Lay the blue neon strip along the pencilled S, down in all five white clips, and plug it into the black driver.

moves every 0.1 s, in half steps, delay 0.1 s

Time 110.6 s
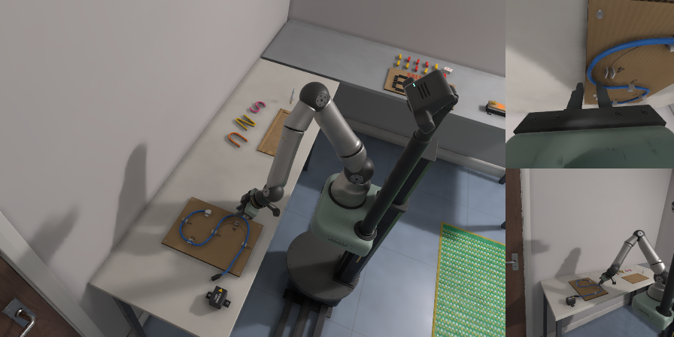C550 R509810453447584514474500403024e568689491

R500524500500500500495
R500518500
R502510500500500500486
R500504500
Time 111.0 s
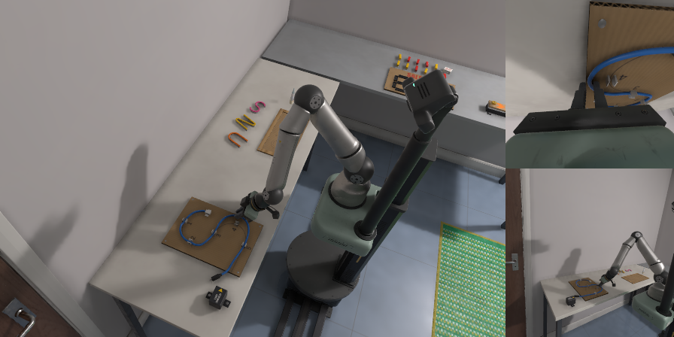C550 R509815453447584514474500403014e564692491

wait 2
R500502500500500500500
R500496498
R500488498500502500500
R502478496500504500500
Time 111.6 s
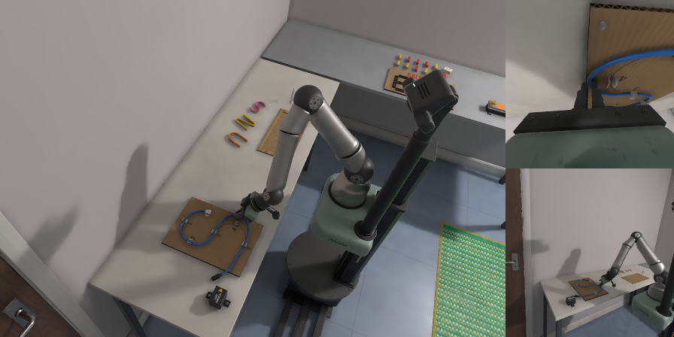C550 R510815453447583514475500403007e564692491

R504470492500508500500
R505472482500520500500
R511480470500530500500
R515492461500540500500
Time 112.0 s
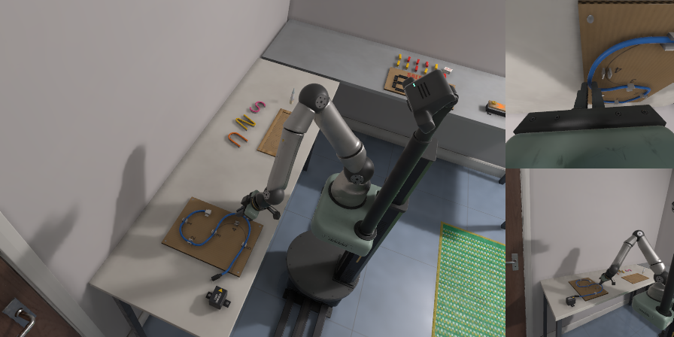C550 R510809451448583518467500406007e568689488

R516498459500544500500
R513504466502538500500
R511508474502528500500
R505510486500516500500
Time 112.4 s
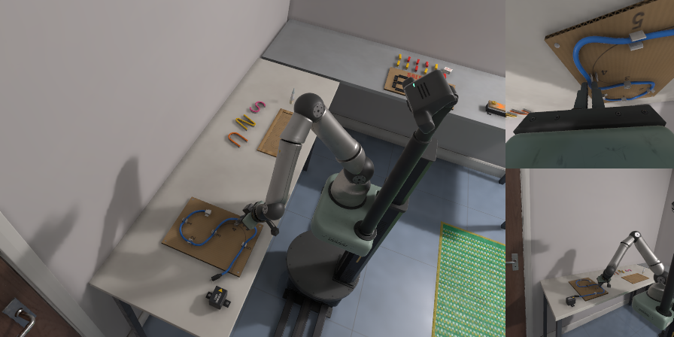C550 R513808442455583533440500420007e563692479

R502508494
hold
hold
hold
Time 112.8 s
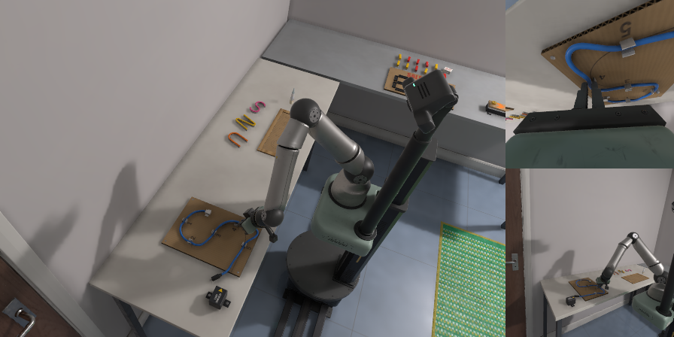C550 R514810440458583536435500424007e560694476

R498504500498502498500
R498508500
R498514500496502494500
R500518500492502490500e487514519
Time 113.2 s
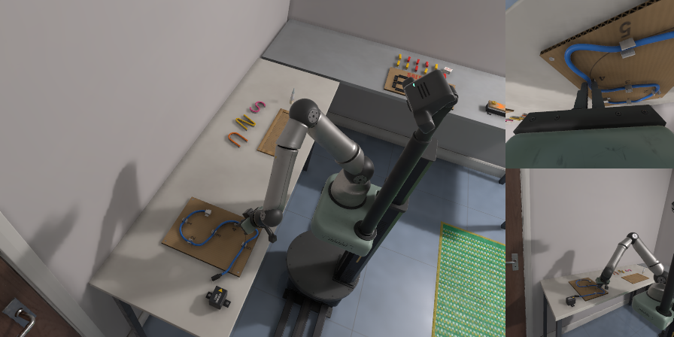C550 R514811440459584536434500425007e560695476

R500518500492502490500e487514523
R500516500494500492500
R500512498496500496500
R500508500498500498514
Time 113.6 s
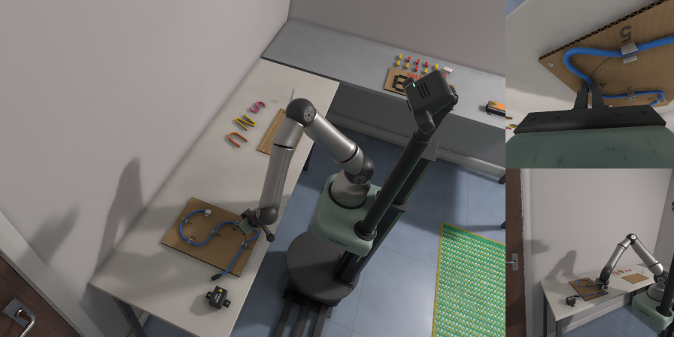C550 R514815440465588531433500425007e557697480

hold
hold
hold
hold
R500494500
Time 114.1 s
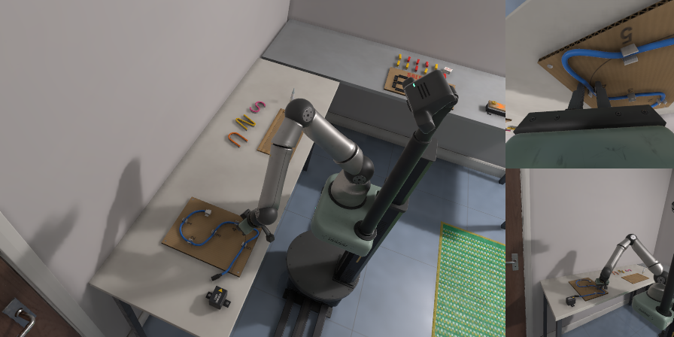C550 R514815440466589531433500425021e557698480

R502488500
R502480500
R502476500
R502478500
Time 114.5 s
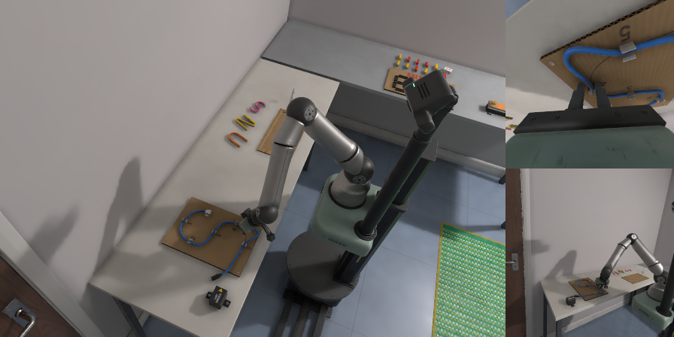C550 R514813440466589531433500425021e558696481

R502486498
R502494498
hold
hold
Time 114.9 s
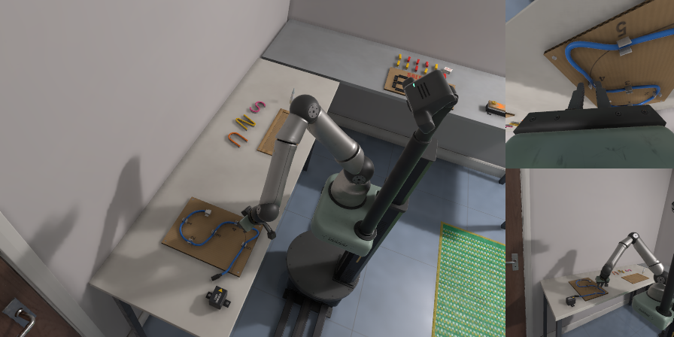C550 R515810440466589531433500425021e560694481

hold
R502500498496510496500
R504500496490524490500
R508500494481542485500
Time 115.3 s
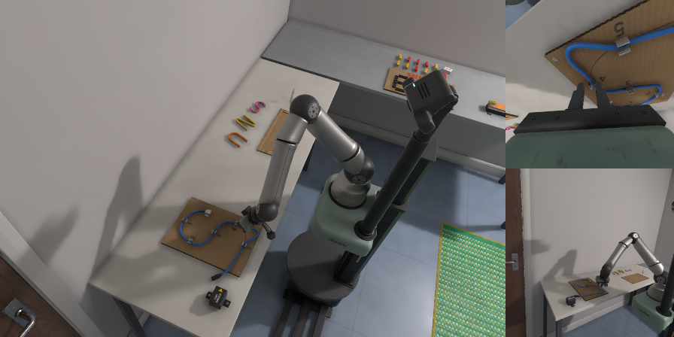C550 R515809440469590531429500429021e560694481

R514502489473558481500
R515502485465566481500e490516544
R517500483461568483500
R517500473460570489500
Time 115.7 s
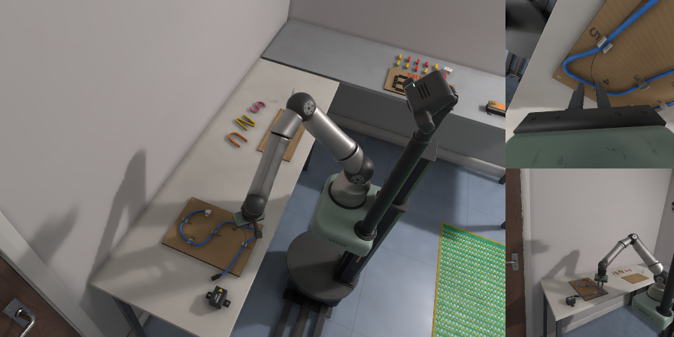C550 R518810437493598518406499467021e558697488

R517500461458570496500
R513498462458570500500
R507494468458572506503
R507494476460572511500
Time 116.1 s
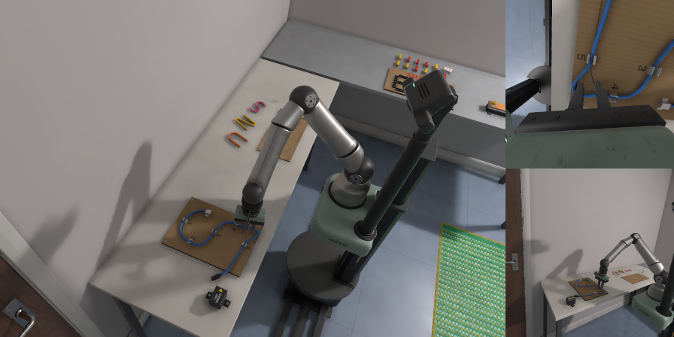C550 R521809430497599488402499521022e561696495

R507494486463566515500
R506496492473550515500
R504498494484532511500
R502500494490522508500
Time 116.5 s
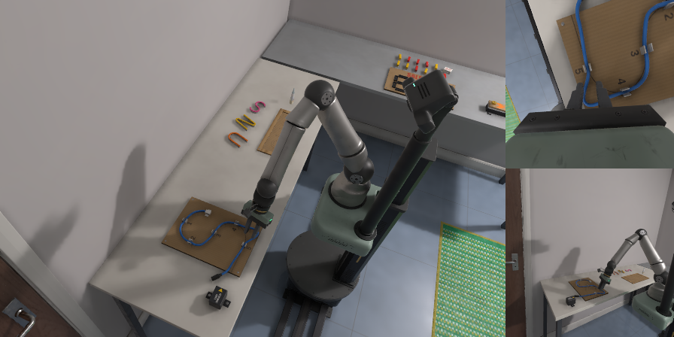C550 R522808427477593470420500560024e572686490

R502500496492520508500
R504498496490522508500
R504498496490522508500
R504502496492522508500
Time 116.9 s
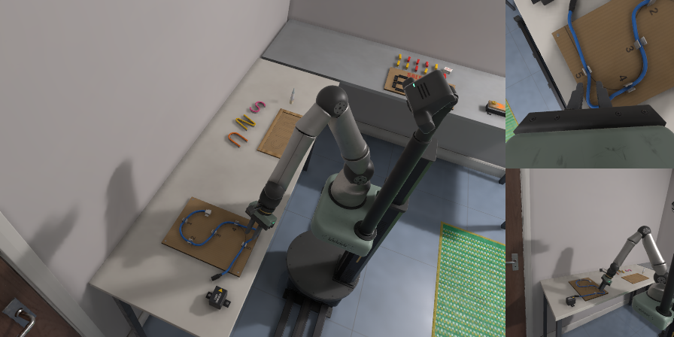C550 R523808426467589468431500573024e579680477

R504504496492520510500
R502504498494518510500
R498504500498512506500
R498506502
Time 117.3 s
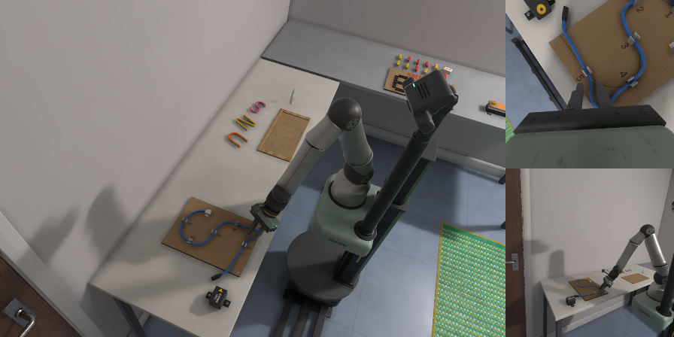C550 R524809425456584469442500582024e586678460

hold
R502502500500500500500
hold
hold
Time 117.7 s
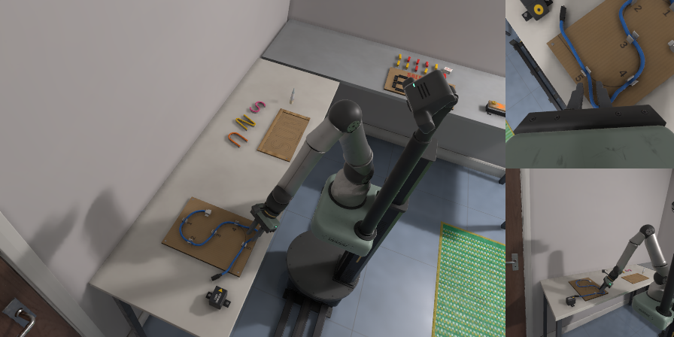C550 R524810425456584469443500582024e586679458

R492494490
R481486477498502502503
R466482457498504502500
R452482440498506504500
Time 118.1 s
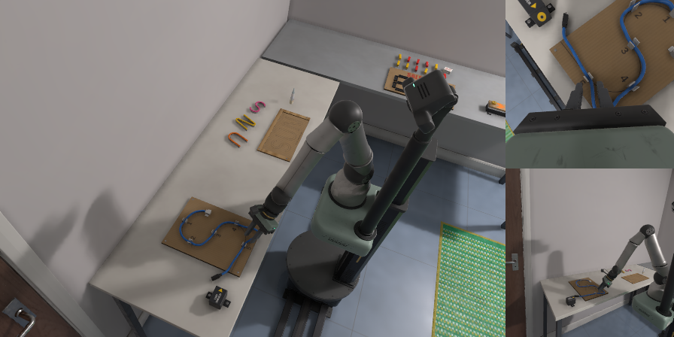C550 R521808421455584469444500583027e586679457

R443488428498508504500
R439494422496508504504
R437498420496508506500
R439500422498508506500
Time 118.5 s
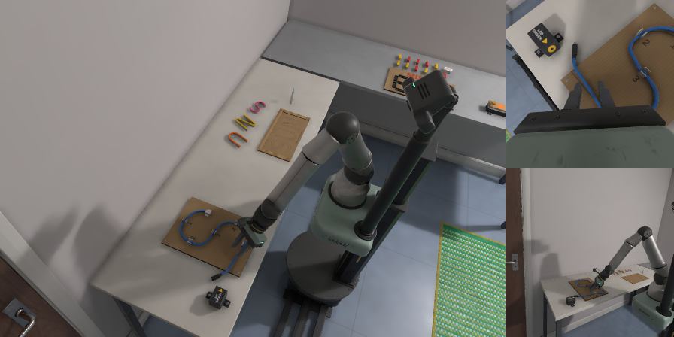C550 R508806405451582470449500586031e584683449

R443502424498506506500
R445504432496506504503
R460508451498506504500
R477512469
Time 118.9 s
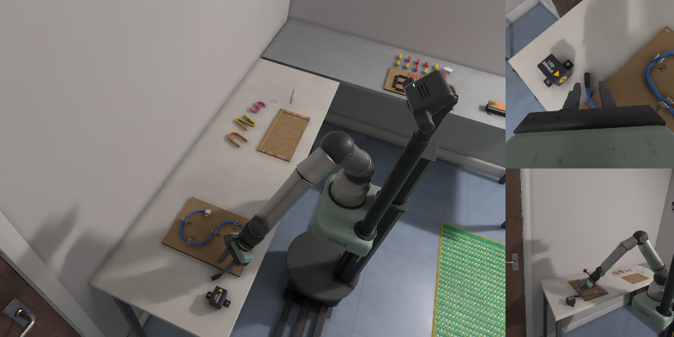C550 R496806390446579471453500588034e580691436

R489512486498500502500
R496510498
hold
hold
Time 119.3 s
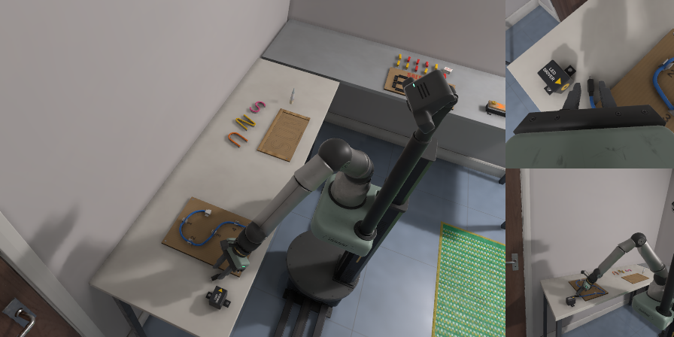C550 R494809387445579471454500589034e579695432

hold
R498506500502500498500
R496514498502500496496
R492524498504500492500
R492532498506500490491
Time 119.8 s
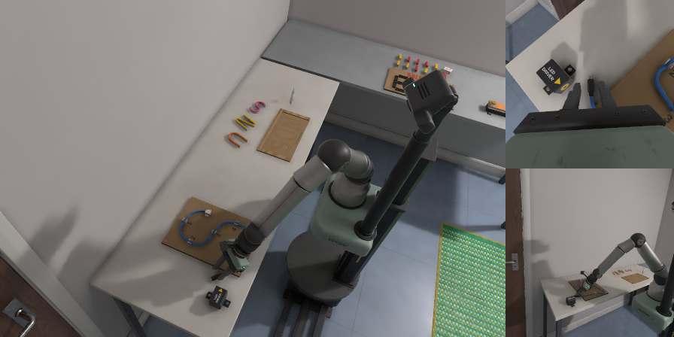C550 R493810387447580472454500589034e577696432

R492530498504500492500
R496524496502500496497
R498516498502500498500
R500508498
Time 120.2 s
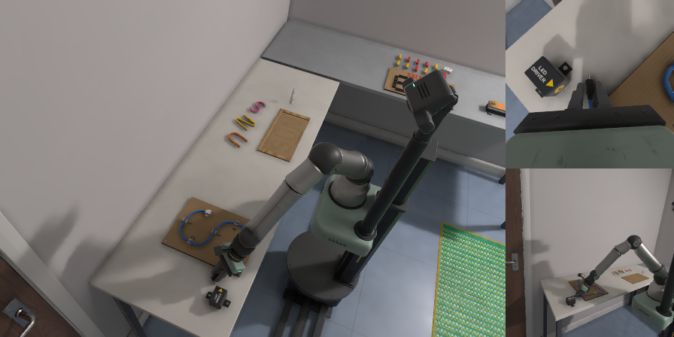C550 R491816386451583474454500589022e572700432

hold
R500500500500500500485
hold
hold
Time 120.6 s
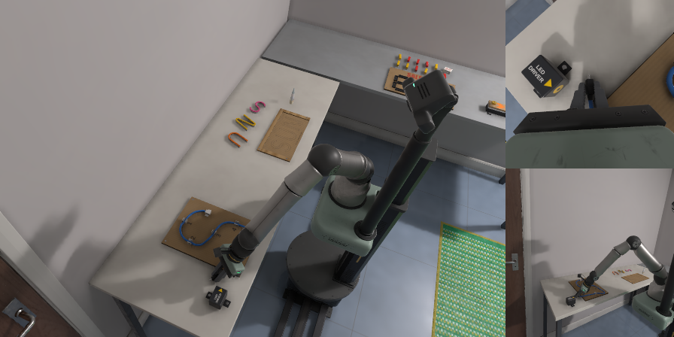C550 R491817386452584475454500589016e572700431

R498498498500498500500
R496496496498496502500
R488492490496488504500
R479492485496480506500
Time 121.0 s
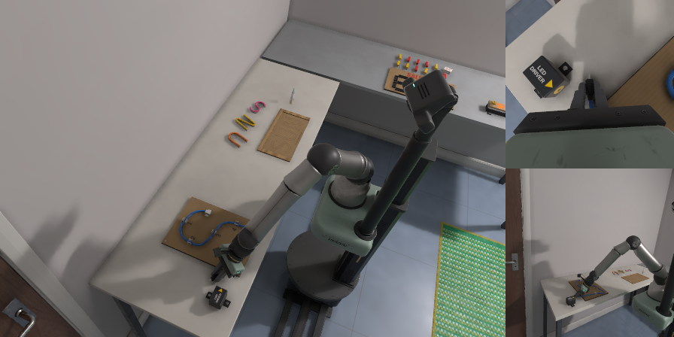C550 R491817385452583473452500588016e571700432

R471494481496476506500
R469496475494472508500
R469498477494474506500
R471498479494480504500
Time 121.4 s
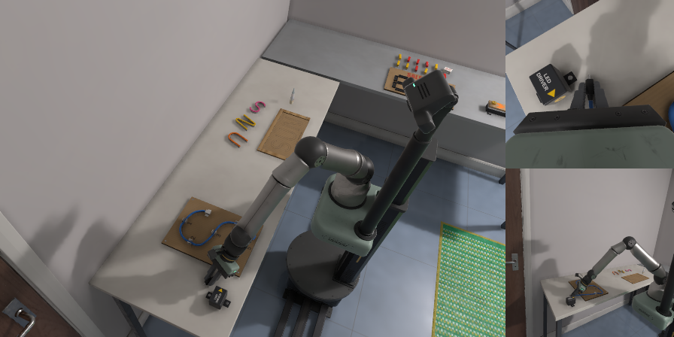C550 R485816381453580462436500577016e562703441

R475498481496486502500
R479500485498490502500
R481500485500494500500
R481500487500496500500
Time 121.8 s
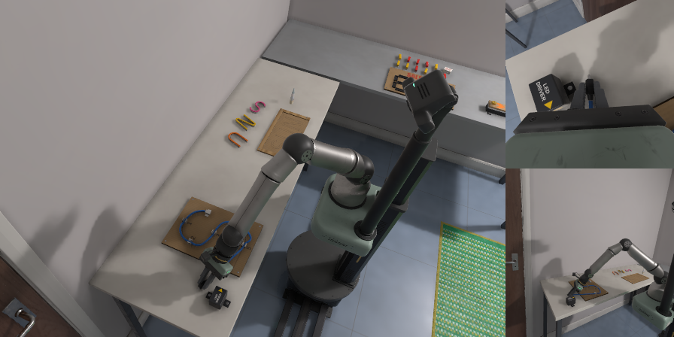C550 R480815378456578456429500570016e554708449

R486502491500496500500
R492500494
R496500496
hold
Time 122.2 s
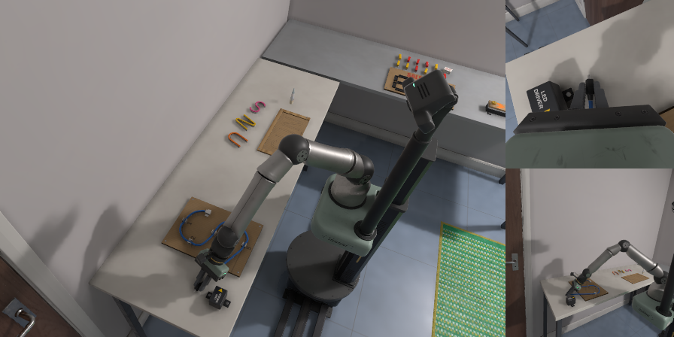C550 R477815376458579455427500569016e552711451

R500500500500498500500
R500500500
hold
hold
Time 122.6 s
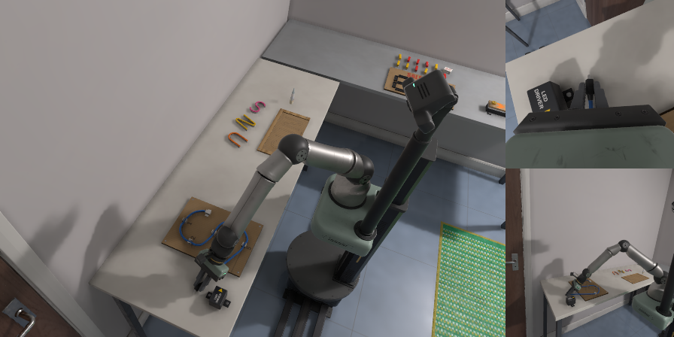C550 R477815376458579455427500568016e551711451

R500502500500490500500
R502502502500476500500
R502502504500458500500
R504500504498440500500
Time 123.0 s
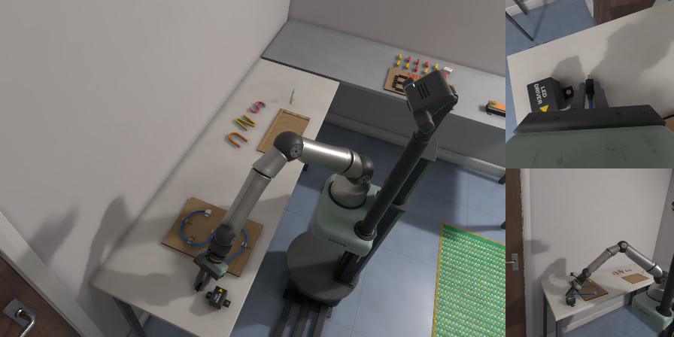C550 R478816376464579450419500558016e548713457

R502496508498430500500
R503492514498428500500
R515496523498430500500
R527500533498436498500
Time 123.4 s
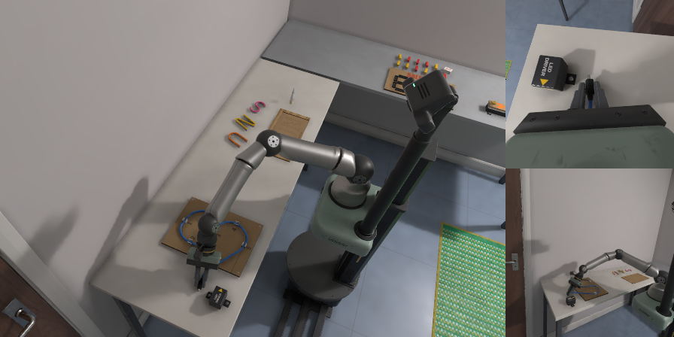C550 R479815378493579439401500511016e535735480

R541500536498454498500
R551500532500476500500
R557500520502506500500
R560500504502536500500
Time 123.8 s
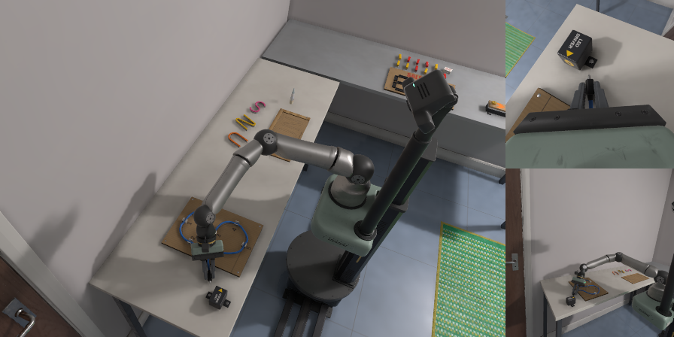C550 R488815385510578439401500484016e534744490

R560502494500554500500
R554502490500560500500
R536502487500554500500
R520498487500542500500
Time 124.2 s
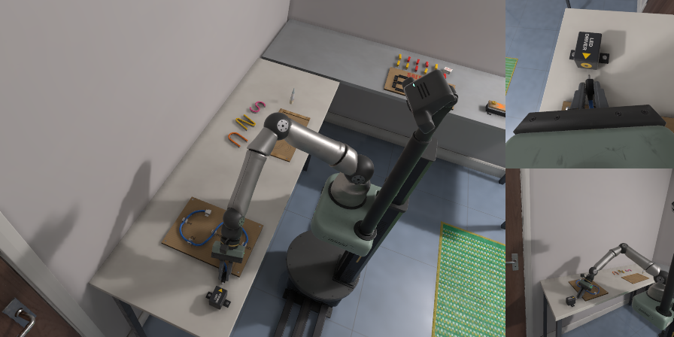C550 R500815384486578440403500523016e541721488

R508498490500526500500
R502498494500512500500
hold
hold
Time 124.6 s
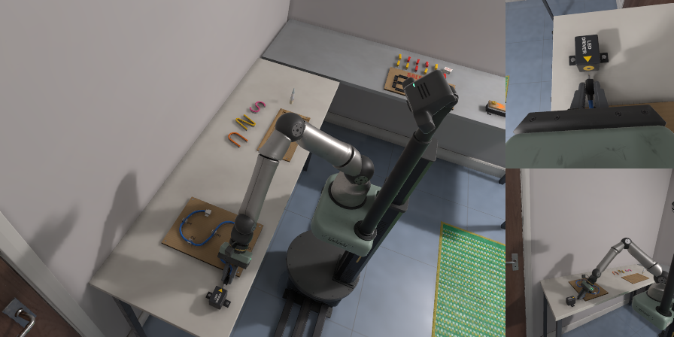C550 R502815382476578443408500539016e549707473

R500500498
hold
hold
R500498498
R498498496
